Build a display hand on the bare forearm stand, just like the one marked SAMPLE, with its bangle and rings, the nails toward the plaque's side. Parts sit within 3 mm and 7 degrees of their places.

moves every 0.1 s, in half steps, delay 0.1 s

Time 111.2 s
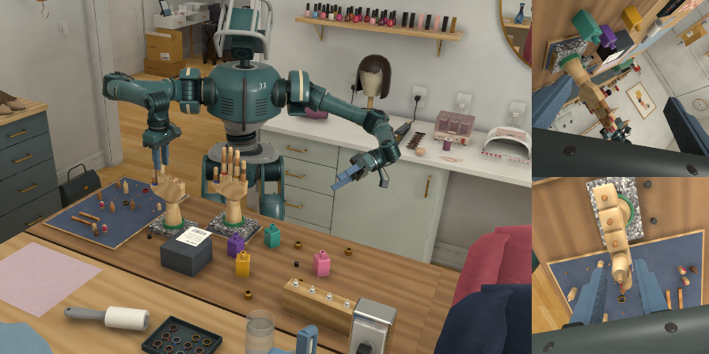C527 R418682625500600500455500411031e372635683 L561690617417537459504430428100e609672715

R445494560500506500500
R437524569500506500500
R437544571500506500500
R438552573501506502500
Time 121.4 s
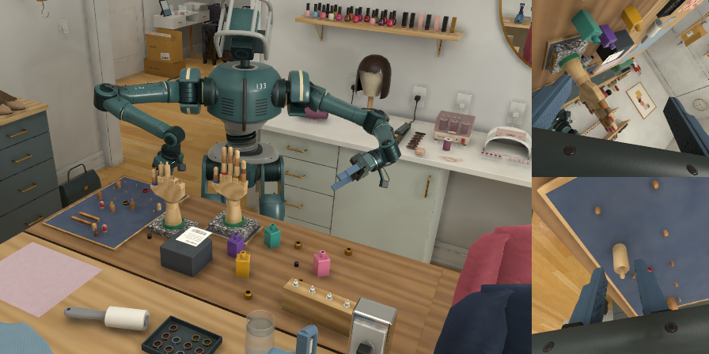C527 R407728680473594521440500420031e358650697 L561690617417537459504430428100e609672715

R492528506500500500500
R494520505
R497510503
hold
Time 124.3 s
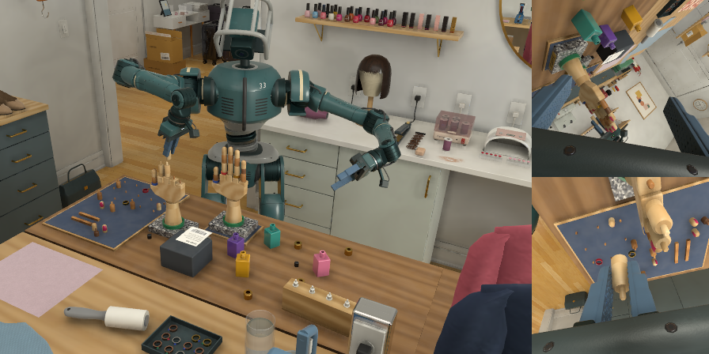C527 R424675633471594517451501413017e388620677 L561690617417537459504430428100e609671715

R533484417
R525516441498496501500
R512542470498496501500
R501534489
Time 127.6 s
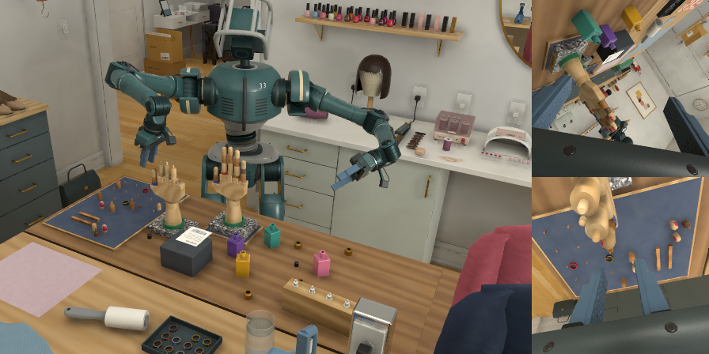C527 R401686632476596513454500411031e370628688 L561690617417537459504430428100e609672715

R418560532496500495500
R423564532498500494500
R429570529498500494500
R432578527499500496500
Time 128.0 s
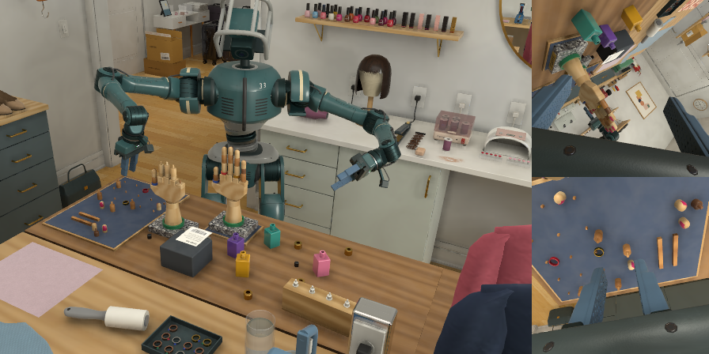C527 R383700639480597510455500411031e358638700 L561690617417537459504430428100e609672715

R439584523499500496500
R449588520496500495500
R467580514496500495500e485540523
R483564508497500497500e492532512
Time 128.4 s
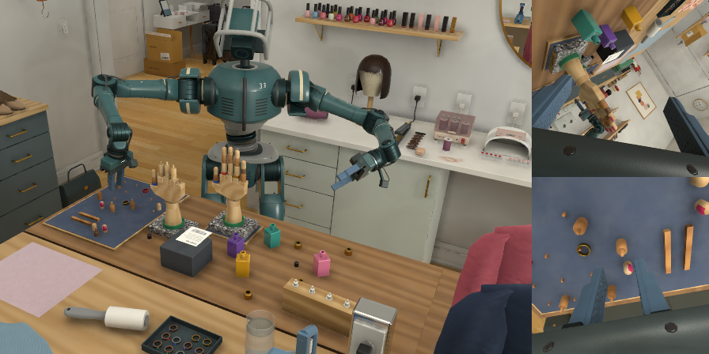C527 R371719645483598509455500411031e353647707 L561690617417537459504430428100e609672715

R494536502
R499512498
hold
hold
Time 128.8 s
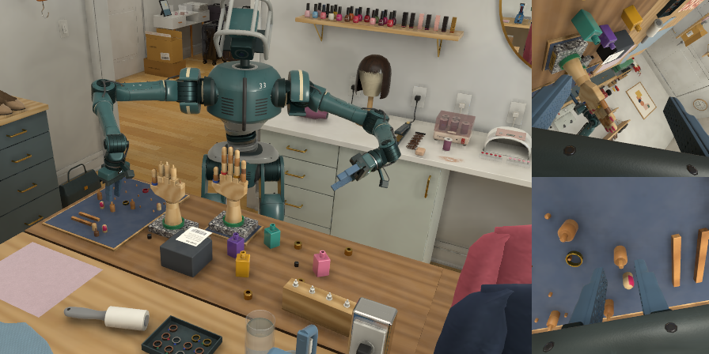C527 R370725645484598508455500411031e353649708 L561690617417537459504430428100e609672715

R497522503500500500497
R494544505500500500497
R493548503
R494540502
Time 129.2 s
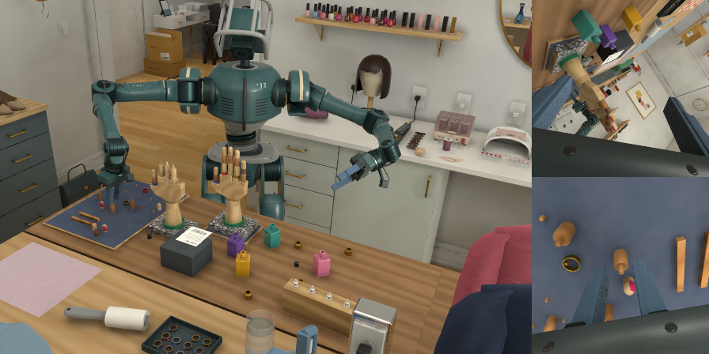C527 R369731646484598508455500411028e353650707 L561690617417537459504430428100e609672715

R495530504
R497522503
hold
R500504500
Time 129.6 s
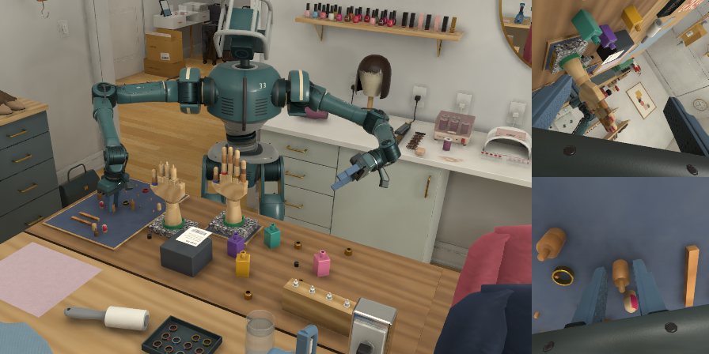C527 R368737646484598508455500411028e353652706 L561690617417537459504430428100e609672715

hold
hold
R500500500500500500472
hold
hold
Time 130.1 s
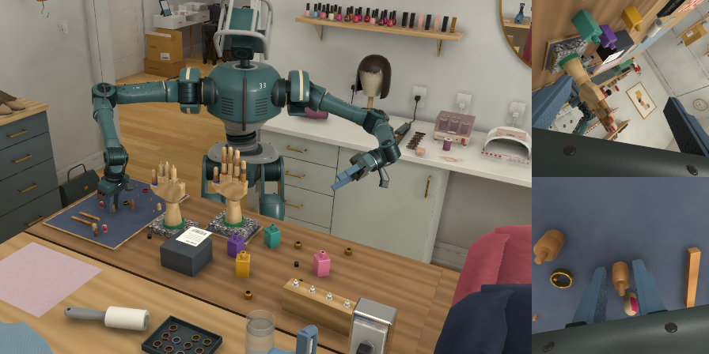C527 R368738646484598508455500411023e353652706 L561690617417537459504430428100e609672715

hold
R501496502
R503478507
R508458514
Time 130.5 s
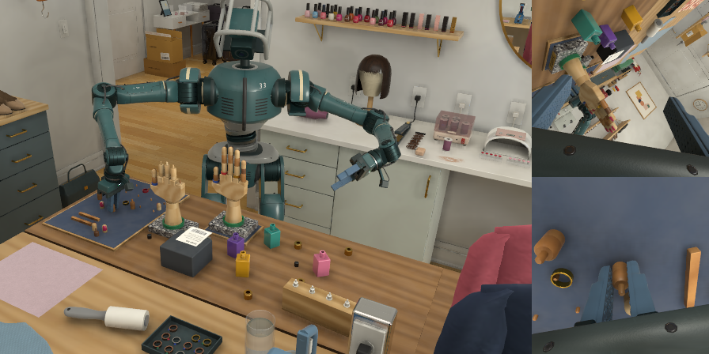C527 R368737647484598508455500411016e353652706 L561690617417537459504430428100e609672715

R526438523
R545426530
R557422526
R565422517e503478495
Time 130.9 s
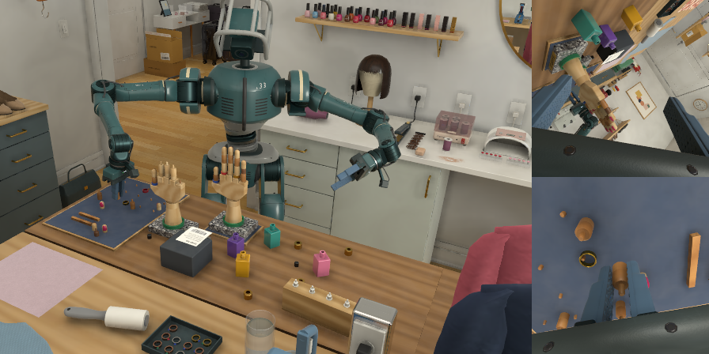C527 R375723652484598507455500411016e351650712 L561690617417537459504430428100e609672715

R569424506e513470474
R571424499
R573426492
R576428485
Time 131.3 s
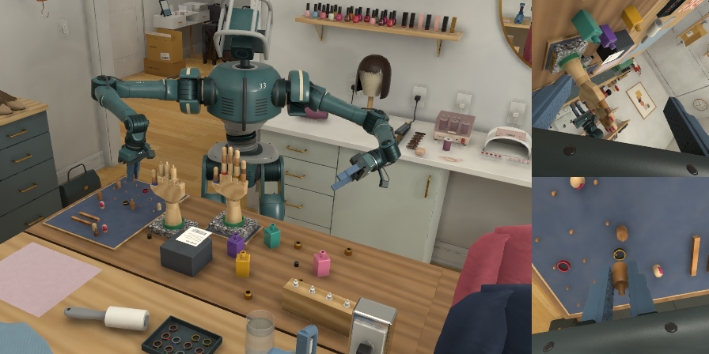C527 R391706652484598508455500411016e354643705 L560690617417537459504430428100e609672715

R576432480
R575434475
R575436473
R576438467e556454445
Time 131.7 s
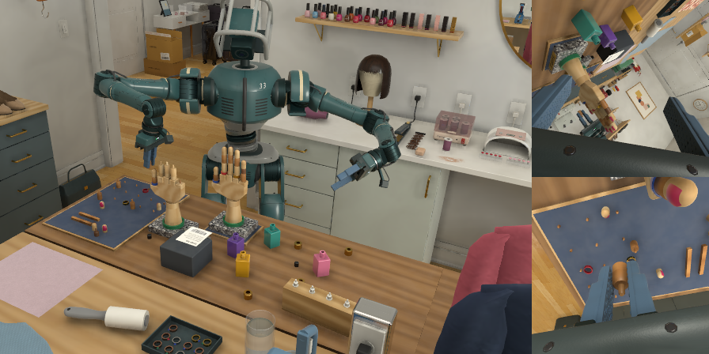C527 R407691647484598508455500411016e363634693 L560690617417537459504430428100e609672715

R577442461e564454446
R579448454
R577456446
R572468437
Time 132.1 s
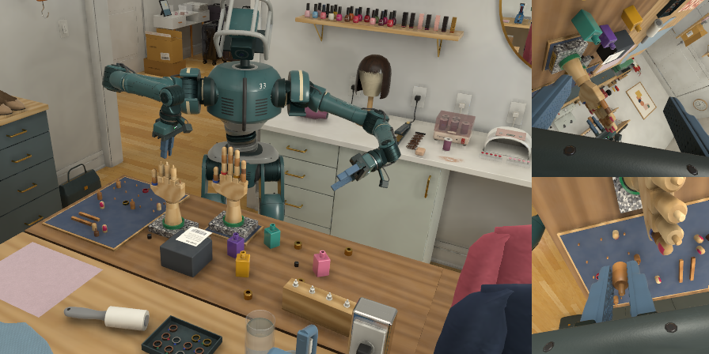C527 R422680639484598508454500411016e374627684 L560690617417537459504430428100e609672715

R561492425
R543516419
R519534431
R498542450
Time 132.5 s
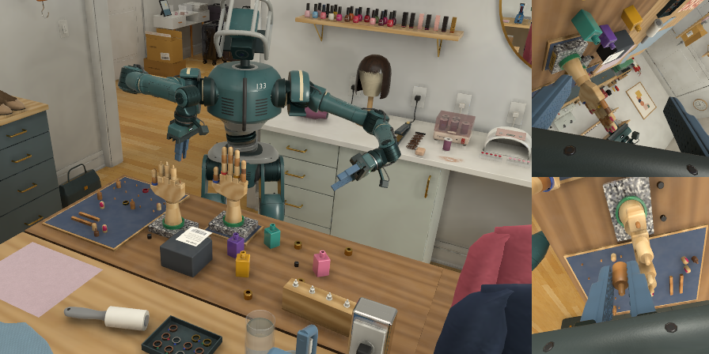C527 R435677624484598509454501411016e391626672 L561690617417537459504430428100e609672715

R493530475
hold
hold
hold
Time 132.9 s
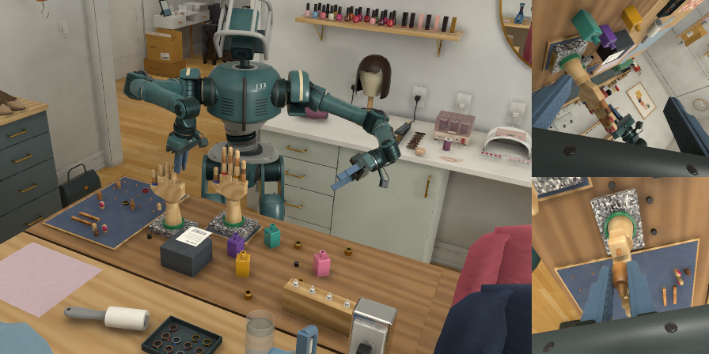C527 R434683617484598508454500411016e394629669 L560690617417538459504430428100e609672715

R499510498
R499522498
R500526500
R500524500
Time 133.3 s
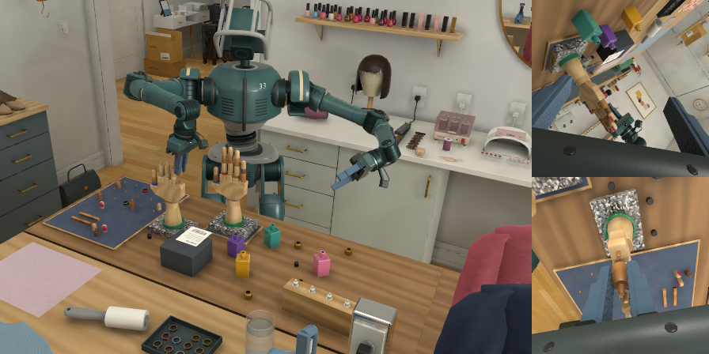C527 R434685617484598508454500411016e394630669 L561690617417537459504430428100e609672715

R500524500
R500522500e499504498
R500518500
R500516500
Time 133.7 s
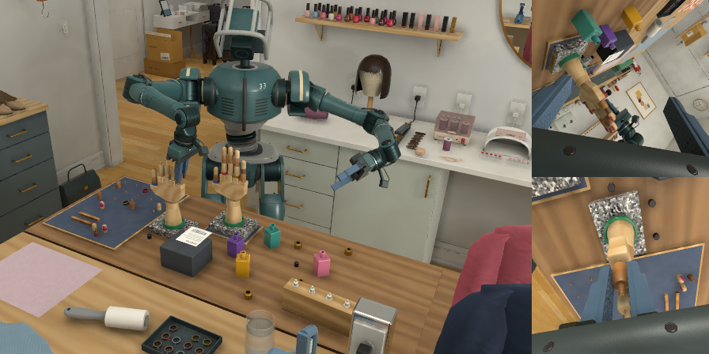C527 R434690617484598508454500411016e394632669 L561690617417537459504430428100e609672715

hold
hold
hold
R500502500500500500518
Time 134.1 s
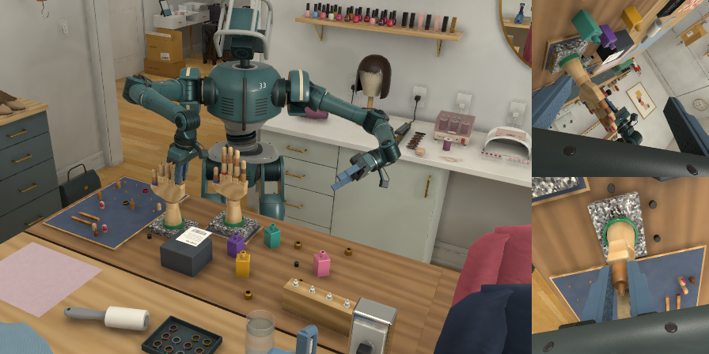C527 R434692617484598508454500411016e394633669 L561690617417537459504430428100e609672715

hold
hold
hold
hold
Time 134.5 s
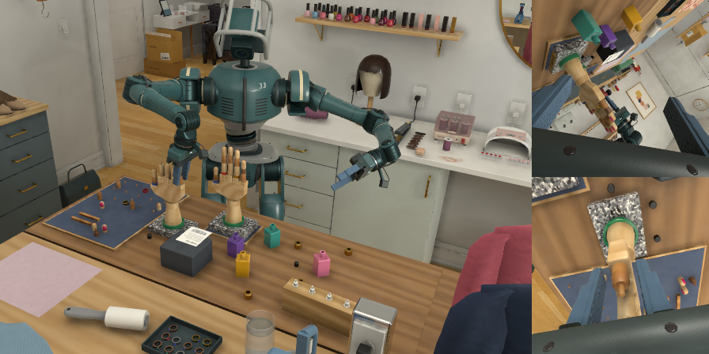C527 R434692617484598508454500411034e394633669 L560690617417537459504430428100e609672715

hold
R500484500
R500460500
R495436507500506500500
R488418517499518498500
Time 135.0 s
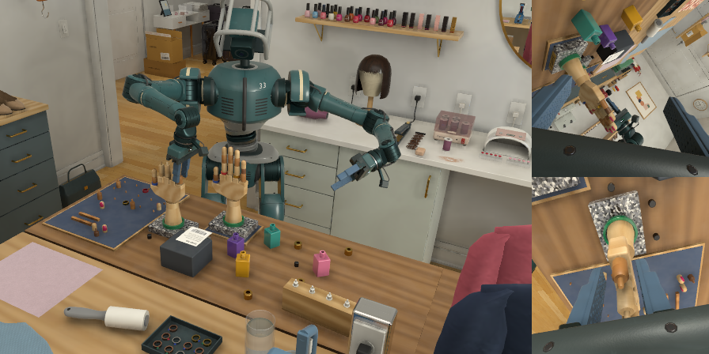C527 R434689617484598508454500411034e394631669 L560690617417537459504430428100e609672715

R473428537499528498500
R455460562499532498500
R443494576499534498500e419492555
R439520580499534498500e417504559
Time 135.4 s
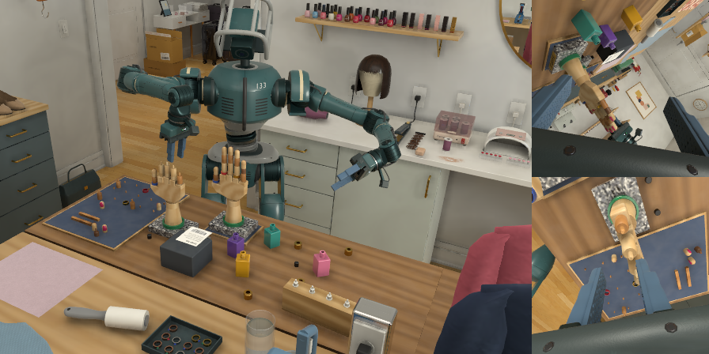C527 R427675627488599509437499423034e381625679 L561690617417537459504430428100e609672715

R442536578500534500500
R443544576500534500500
R447550574502534499500
R448554573502534499500
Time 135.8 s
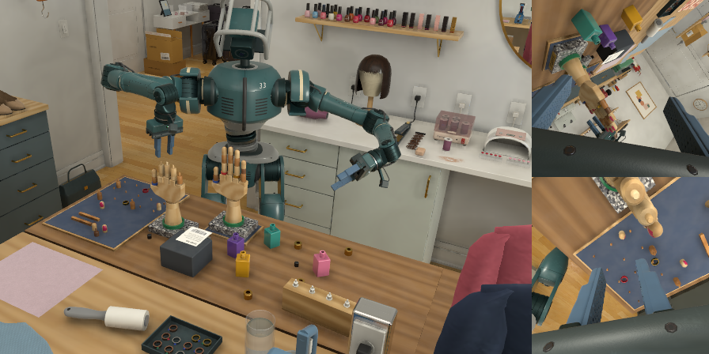C527 R417681642490599511421499439034e368629689 L561690617417537459504430428100e609672715

R448558570502534499500
R450558569502534499500
R452562567501534502500
R453564566501534502500
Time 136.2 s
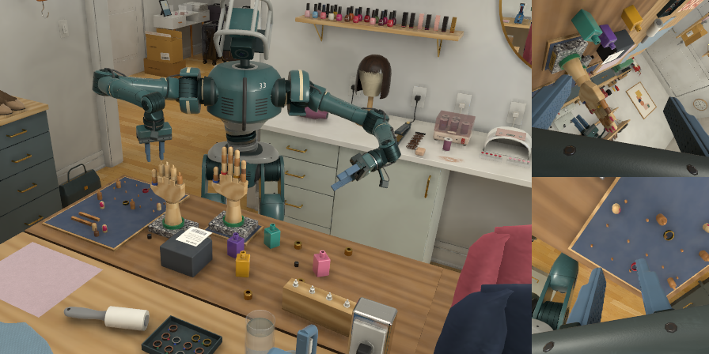C527 R404695660495599514407500464034e353641708 L561690617417537459504430428100e609672715

R456566564503534500500
R457568561502534499500
R458572560503532500500
R463576556503532500500
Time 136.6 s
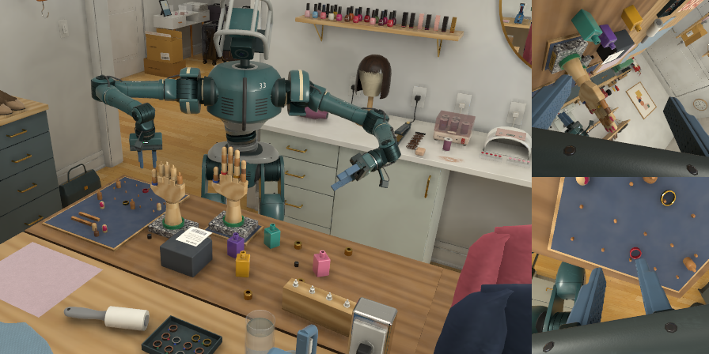C527 R396708672498599515401501486034e349650721 L561690617417537459504430428100e609672715

R470574545503530500500
R480564532501526502500
R488544517501516502500
R498520507
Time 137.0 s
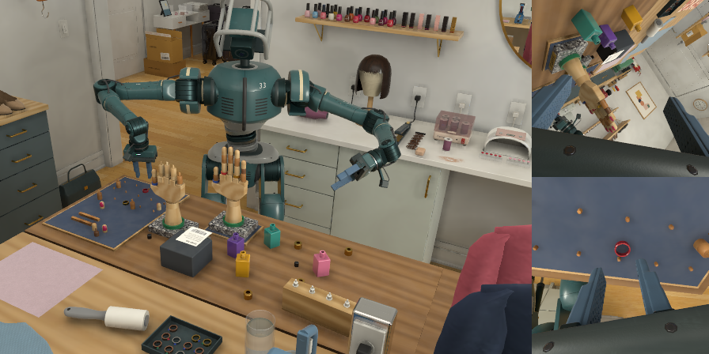C527 R389724683502599517400500509034e347656734 L560690618417537459504430428100e609672715

R500504500500502500500
hold
hold
R501522504
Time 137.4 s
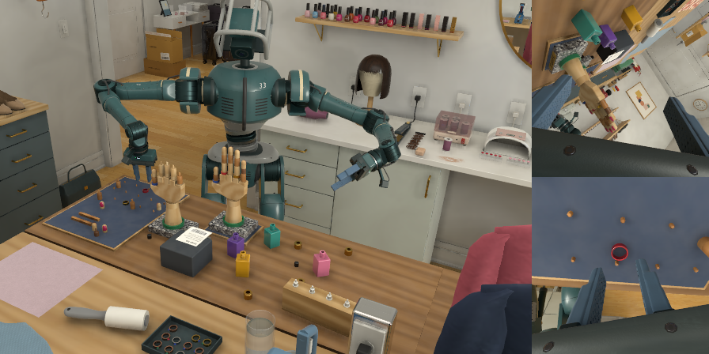C527 R389726683502598517401500512034e347656734 L561690617417537459504430428100e609672715

R502544509
R500550510
R501542507
R502530506
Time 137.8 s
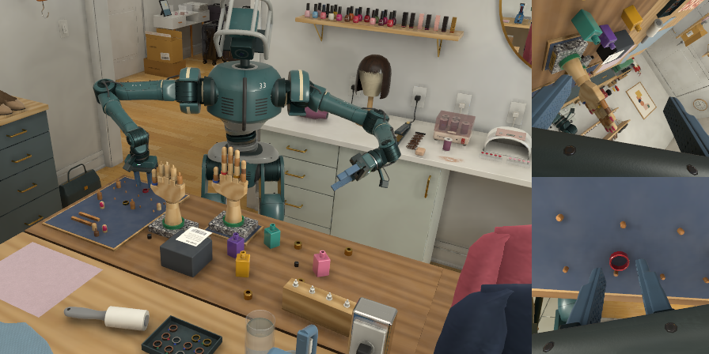C527 R389735685502598518401500512034e347656733 L560690617417537459504430428100e609672715

R503520503499500498500
R501512502
hold
hold
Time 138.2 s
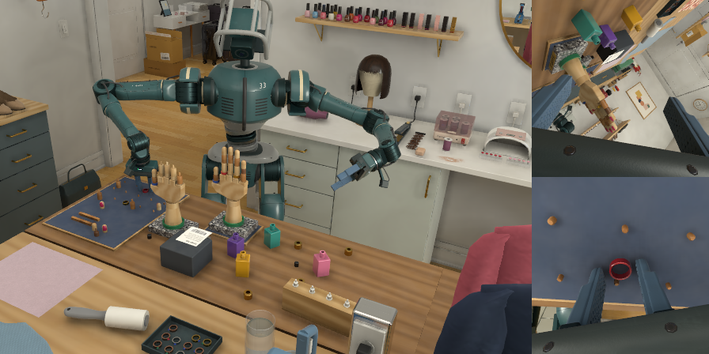C527 R389739686502598517401500512034e347656732 L561690617417537459504430428100e609672715

hold
R500498500500500500466
hold
hold
hold
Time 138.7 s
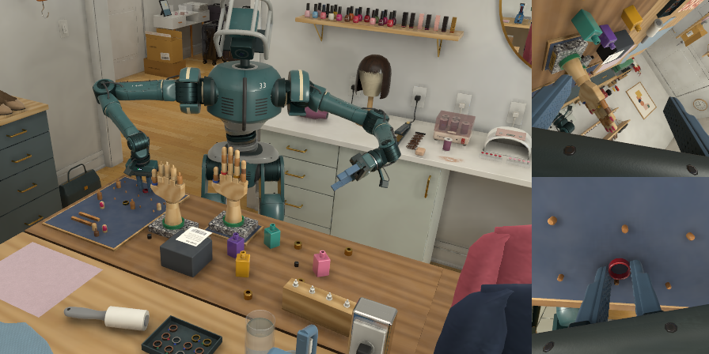C527 R389739686502598517401500512022e347656732 L561690617417537459504430428100e609672715

hold
hold
R499488498500498500500
R500466497500494500500
R507444487500486500500
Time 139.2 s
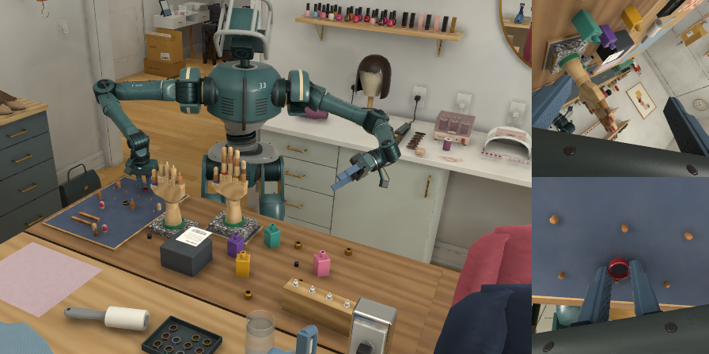C527 R389737686502598517401500510021e347656733 L560690617417537459504430428100e609672715

R516432469497474500500
R524428453497466500500
R526428446500464500500
R526430443500464500500
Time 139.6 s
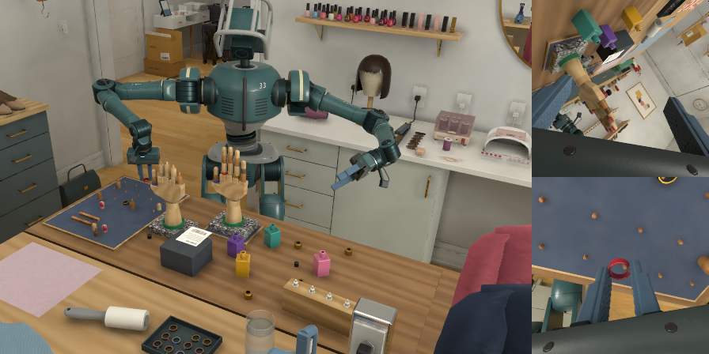C527 R393722678499599516400501490021e347654729 L560690617417537459504430428100e609672715

R528434442497464500500
R529436441497464500500
R531436439500464500500
R529436438500464500500
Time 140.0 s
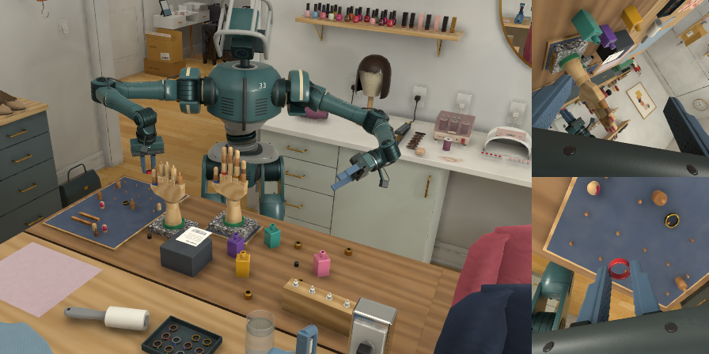C527 R400705663495599514408501460021e352647710 L560690617417537459504430428100e609672715

R531438436500466500500
R531440436500466500500
R531440436498464501500
R531440436498464501500
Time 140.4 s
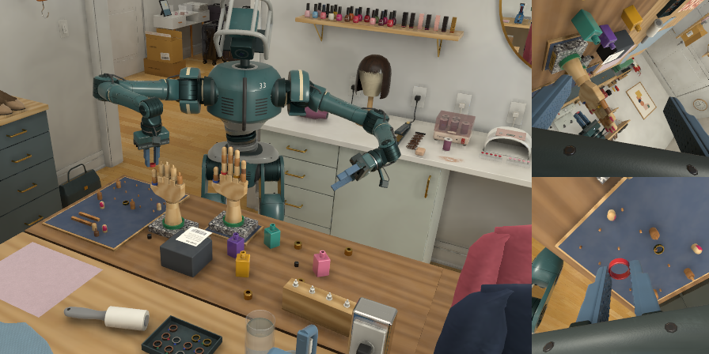C527 R406692649491599512422501437021e360640696 L560690617417538459504430428100e609672715

R533442435501464502500
R533442432501464502500
R533444432501466502500e556464452
R531454436501468502500
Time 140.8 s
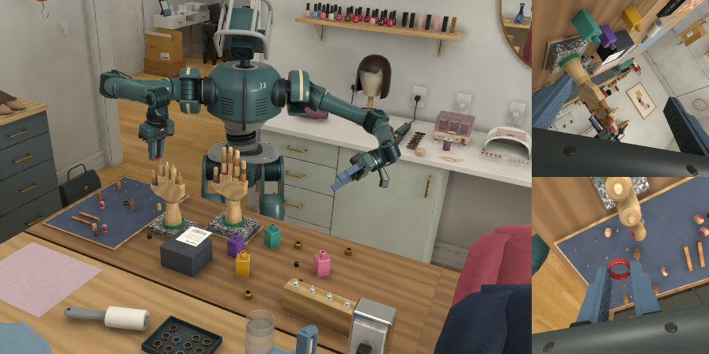C527 R413679634487599510442501419021e371633684 L560690617417538459504430428100e609672715

R527470445500472503500
R520484461498480501500
hold
R500500497500498500500
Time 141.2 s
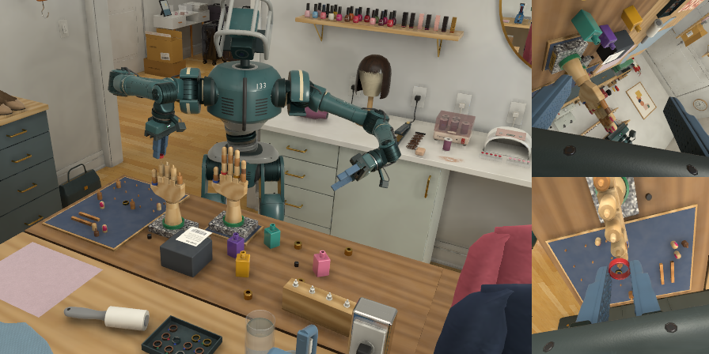C527 R417674626485599508454501411021e379630679 L561690617417537459504430428100e609672715

hold
hold
R500514500
R500530503
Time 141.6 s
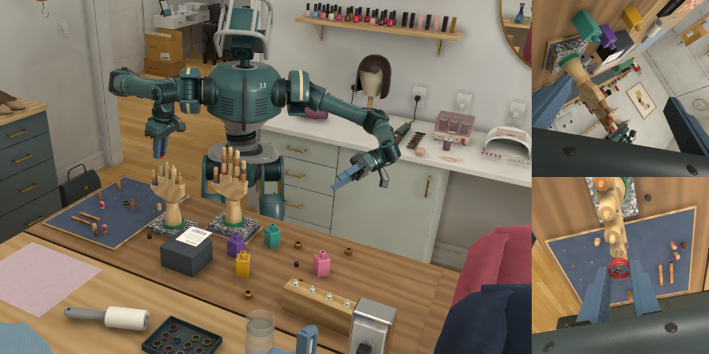C527 R417675626485599508454501411021e378630679 L561690617417537459504430428100e609672715

R500538503
R500540500
R500546500
R502548499
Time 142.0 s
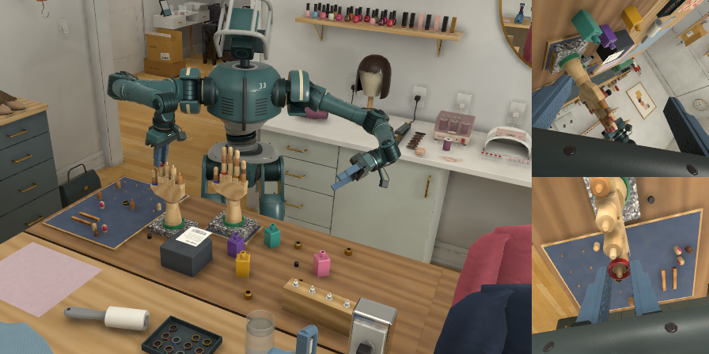C527 R417683626485598509454501411021e377633678 L561690617417537459504430428100e609672715

R500542500
R500530500
R500516500
hold
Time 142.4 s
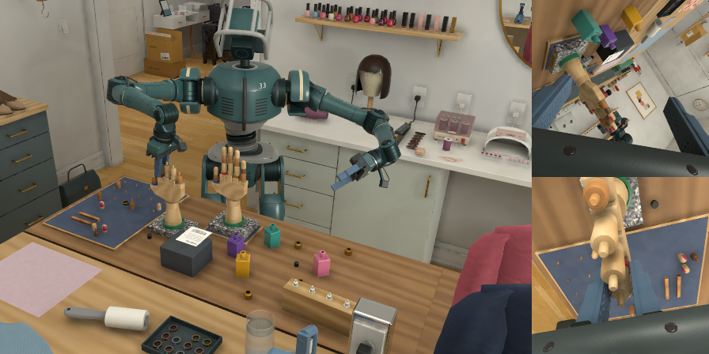C527 R417691626485598508454501411021e377637678 L560690617417537459504430428100e609672715

R500504500
hold
R500504500500500500514
hold
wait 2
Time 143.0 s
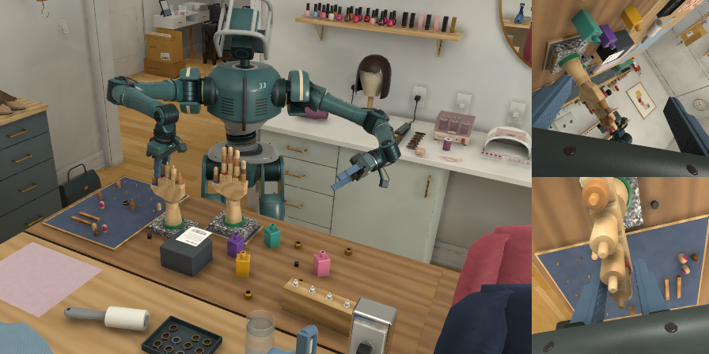C527 R417692626485598508454500411034e377637678 L561690617417537459504430428100e609672715

R500494500
R500474500
R498450501
R492434506499500498500e497470513
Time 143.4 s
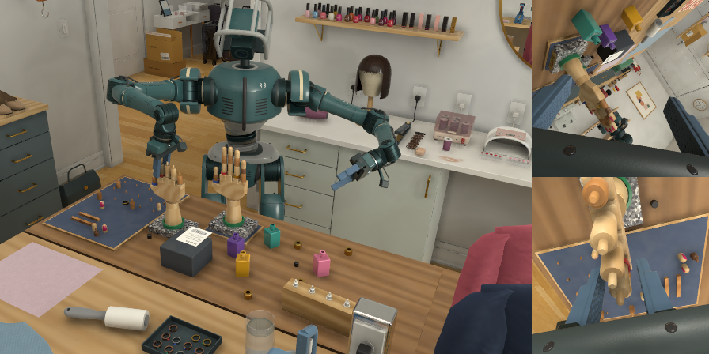C527 R417689626485598508454501411035e377636678 L560690617417537459504430428100e609672715

R481436515499502498500
R461478531497504497500
R444528545496506495500
R435556550498506494500
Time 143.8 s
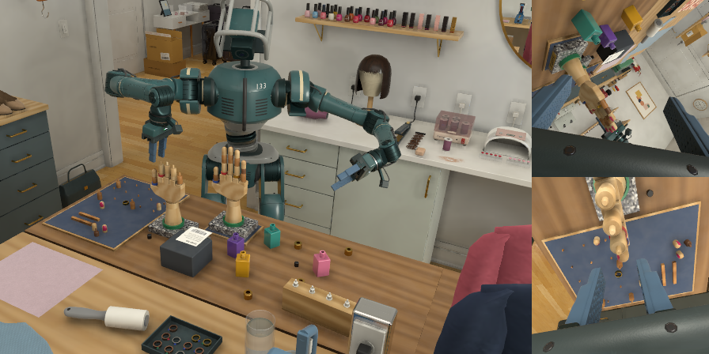C527 R411680631487599507453500412035e369634686 L561690617417537459504430428100e609672715

R438562547498506494500
R442566546496506495500
R444568545496506495500
R444568545498506494500
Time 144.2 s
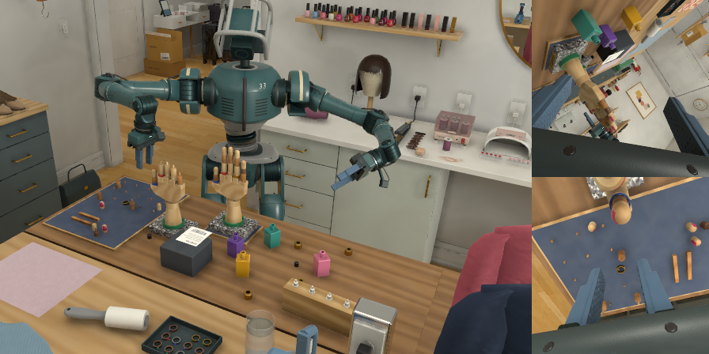C527 R400692640491599505449499414035e359641697 L561690617417537459504430428100e609672715

R446568544498508494500
R447570543496508495500
R447572543496506495500
R449574541498506494500
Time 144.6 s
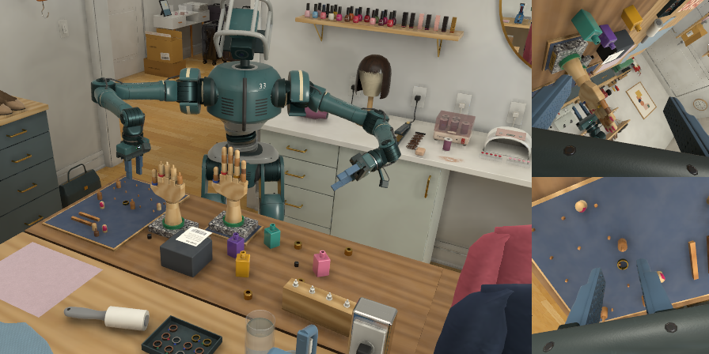C527 R388707650495600503445499417035e351649712 L561690617417537459504430428100e609672715

R453572538498506494500
R464564529497506497500
R475552520497504497500
R488530510
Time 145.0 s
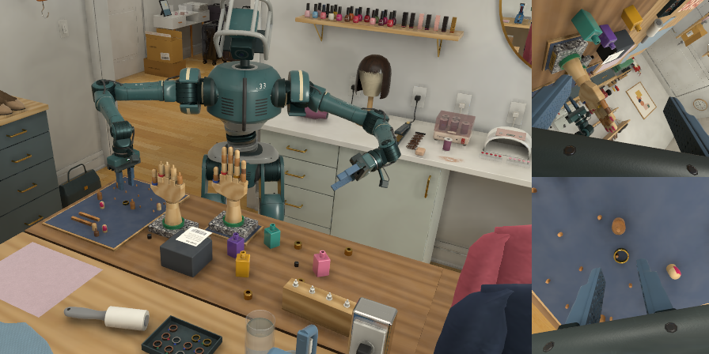C527 R377724659499600501441500420035e348654726 L560690618417537459504430428100e609672715

hold
hold
R500498500
R500502500
R500524500
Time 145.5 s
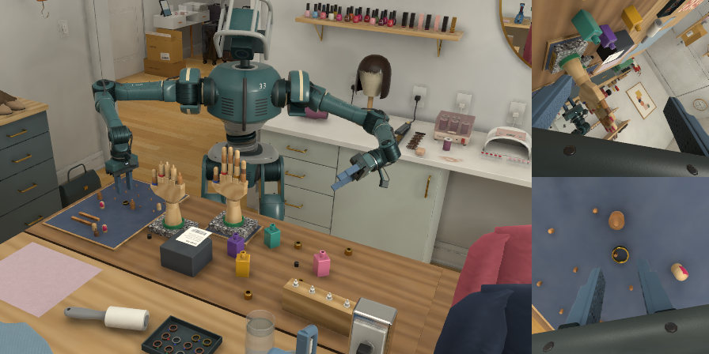C527 R376726660500600500440500420035e347655727 L561690617417537459504430428100e609672715

R498546501
R498550501
R500542500
R502530499
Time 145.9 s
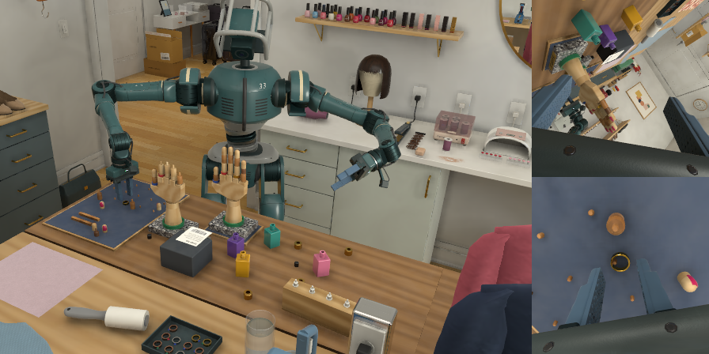C527 R376735660499600500440500420035e348655724 L560690617417537459504430428100e609672715

R500520500
R500510500
R500504500
hold
